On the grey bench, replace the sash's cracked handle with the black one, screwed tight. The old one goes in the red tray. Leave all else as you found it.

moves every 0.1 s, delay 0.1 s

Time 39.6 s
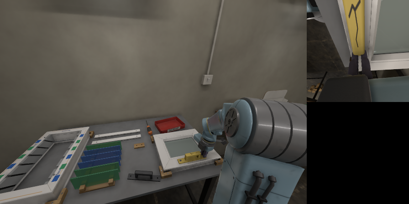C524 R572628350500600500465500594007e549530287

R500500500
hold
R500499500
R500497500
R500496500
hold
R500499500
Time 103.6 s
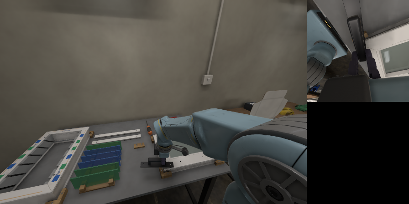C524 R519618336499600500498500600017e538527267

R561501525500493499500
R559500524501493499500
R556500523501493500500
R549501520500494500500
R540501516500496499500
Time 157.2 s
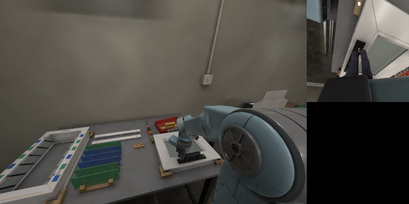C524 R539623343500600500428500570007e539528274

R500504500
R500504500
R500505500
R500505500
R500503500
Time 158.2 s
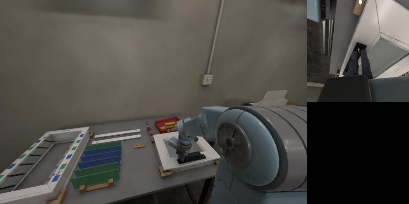C524 R539627343500600500427500569007e539528276

R500503500
R500503500
R500503500
R500503500
R500503500
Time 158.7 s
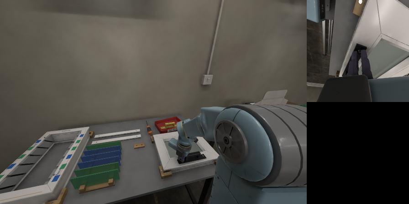C524 R539628343500600500427500569007e539528278

R500503500
R500500500
hold
hold
hold
hold
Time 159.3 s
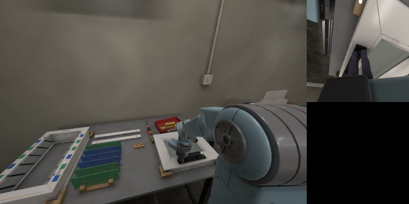C524 R539628343500600500427500569007e539528278

hold
R499500500500507500500
R499500500500516500500
R499500499500530500500
R498500499500541500500
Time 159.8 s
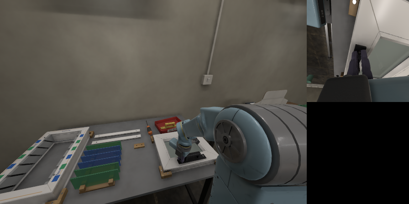C524 R539628343500600500441500580007e539528278

R498500499500546501500
R498500499500547501500
R498500500500548501500
R498500500500548500500
R498500500500549500500
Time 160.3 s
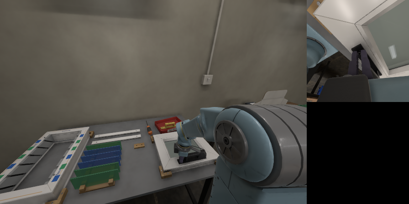C524 R538628343500600500524500597007e539528277

R498500500500548501500
R498500501500547501500
R498500501499548501500
R498500501499549501500
R498500501500548500500
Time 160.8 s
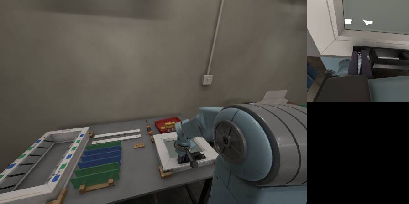C524 R537628343500600500595500532007e538528278

R499500501500549500500
R499500502500550501500
R499500502500549501500
R500500502500550501500
R500500501500551501500
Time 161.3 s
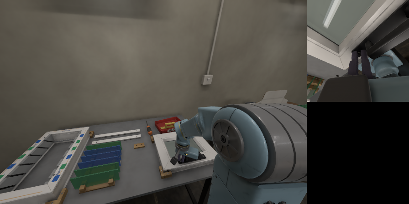C524 R537628344501600500582499443007e538528279

R500500501500550501500
R500500501500549501500
R500500501500549501500
R501500501500550501500
R501500500501550501500
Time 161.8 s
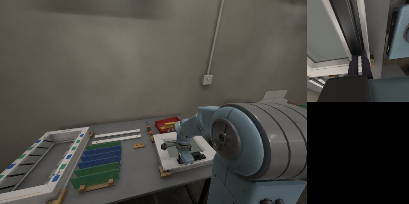C524 R538628345501600500512500401007e538528279

R501500500501551501500
R501500500500549501500
R501500500500549501500
R501500500501549501500
R500500499501545501500
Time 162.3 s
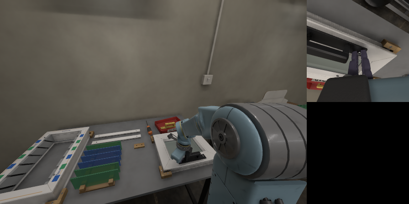C524 R539629345501600499426500432007e538528279

R500500499500537501500
R500500500500520501500
hold
hold
R500500501500493500510
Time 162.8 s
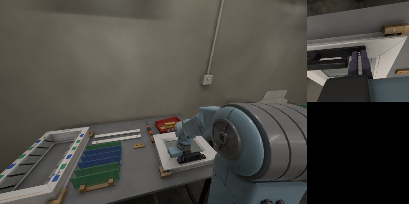C524 R539629344500600500405500470007e538528279

R500500501500483500505
R500500501500469500500
R500500502501458500500
R499500503500453500500
R498500502500452499500
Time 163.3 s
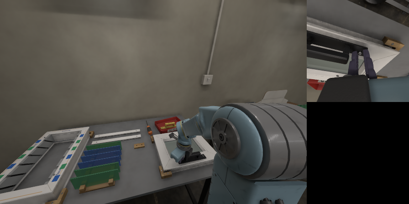C524 R539629345500600500432500426012e538528279

R498500501500450499500
R498500500500450500500
R497500500500451500500
R497500500500450499500
R497500499500449499500
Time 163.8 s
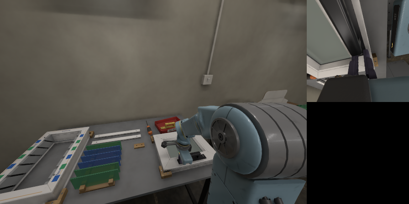C524 R538628345500600500520500402012e538528280

R498501499500451500500
R498500498500450500500
R498500498500449499500
R499500497500450499500
R499500497500449499500
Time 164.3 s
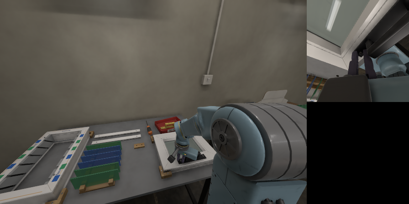C524 R536629345500600500591500458012e538528279

R500500497500449500500
R500500497500451500500
R501500498500451499500
R501500498500451499500
R502500498500452500500
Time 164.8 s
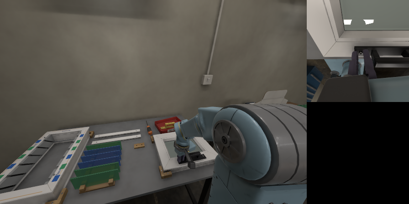C524 R537629343500600500582500557012e539528278

R502500498500452500500
R502500498500452500500
R502500499500452500500
R503500499501452500500
R503500500501451500500
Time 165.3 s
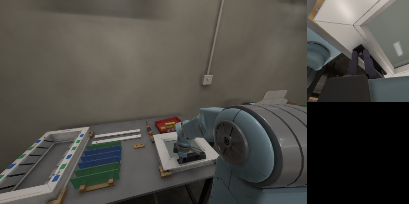C524 R538629342500600500515500599012e539528277

R503500501500452499500
R502500502500453499500
R501500502500456500500
R501500502500464500500
R500500501500480500500
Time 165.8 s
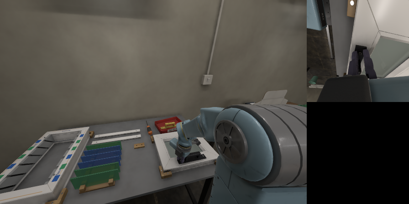C524 R539629343500600500435500576012e539528277

R500500500500494500500
hold
hold
R499500500500508500488
R499500500500517500500
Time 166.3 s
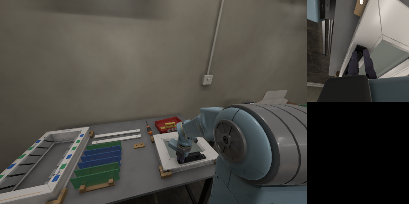C524 R539629343500600500428500569012e539528278

R498500500500530500500
R498500500500542501500
R498500500500547501500
R498500500500547500500
R498500500500547500500
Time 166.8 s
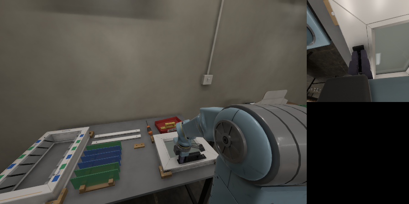C524 R538629343500600500489500599007e539528278

R498500500500547500500
R498500500500548500500
R498500501500548501500
R498500501500547501500
R498500501500547500500
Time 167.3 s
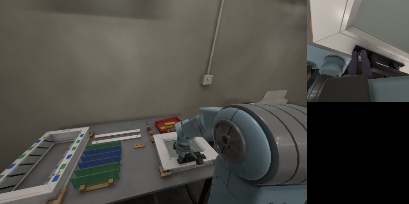C524 R537629343500600500571500570007e539528278

R499500501500548500500
R499500501500548501500
R499500501500549501500
R499500501500550501500
R499500501500550501500
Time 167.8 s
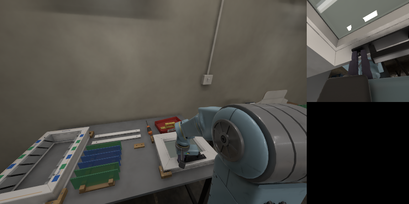C524 R537629344500600500598500478007e538528278

R500500501500551501500
R500500501500549501500
R500500501500550501500
R500500501500550501500
R500500501500550501500
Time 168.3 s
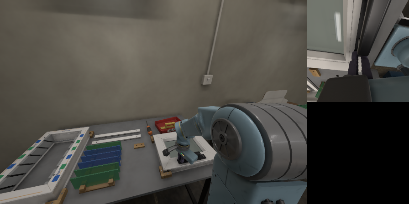C524 R538629345501600500548500412007e538528279

R501500501500551501500
R501500500500551501500
R501500500500549501500
R501500500501549501500
R501500500501550501500
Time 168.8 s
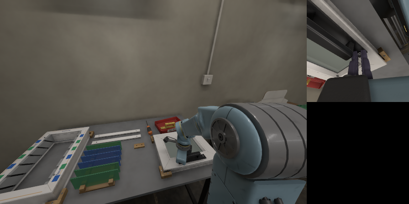C524 R539629345501600499456500410007e538528279

R500500499501549501500
R500500499500546501500
R500500500500536501500
R500500500500520500500
R500500500501506500500
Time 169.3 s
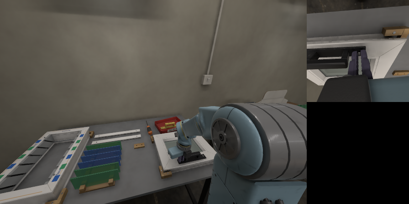C524 R539629344500600499405500468007e538528279

hold
hold
R500500501500492500510
R500500501500483500505
R500500502500470500500
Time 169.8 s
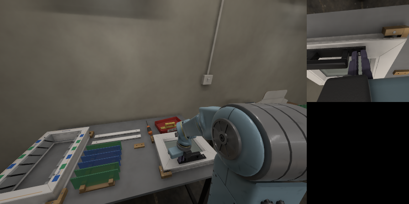C524 R539629344500600500409500459012e538528279

R500500503500458500500
R499500503500453499500
R498500502500451499500
R498500501500451500500
R498500501500450500500
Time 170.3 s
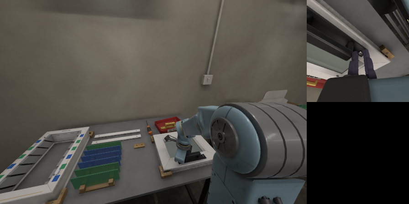C524 R538629345500600500464500407012e538528280

R497500500500450499500
R497500500500450499500
R497500499500450500500
R498500499500450500500
R498500498500450499500
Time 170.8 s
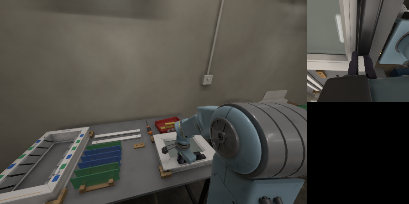C524 R537629345500600500554500416012e538528280

R499500498500450499500
R499500497500450500500
R499500497500450500500
R499500497500451499500
R500500497500450499500
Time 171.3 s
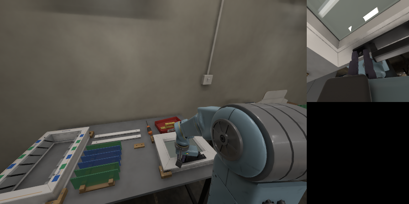C524 R536629344500600500600500495012e538528279

R501500497500450500500
R501500498500451500500
R502500498501453500500
R502500498501452500500
R502500498500452499500
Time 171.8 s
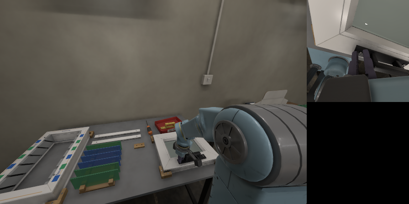C524 R537629343500600500564500576012e539528278

R502500500500452499500
R503500500500452500500
R503500500500452500500
R503500500500452500500
R502500501500453499500
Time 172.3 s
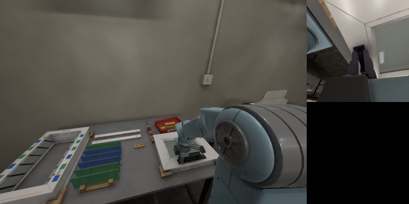C524 R538629342500600500470500595012e539528277

R501500502500456499500
R500500502500463500500
R500500501500480500500
R500500501
hold
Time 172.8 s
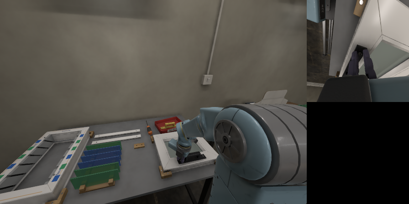C524 R539629343500600500427500568012e539528278

hold
R500500501500508501488
R499500501500517501500
R499500500500531500500
R498500500500542500500
